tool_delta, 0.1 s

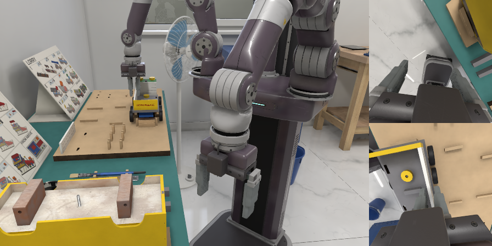R -205 352 1132, 0 100 0, -99 0 -11, 18. L 83 359 456, 0 100 0, -78 0 63, 94. Base. Camera 483, 0 40 92, 100 -1 0

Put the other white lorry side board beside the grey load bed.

R506506465500500500500 L500500500
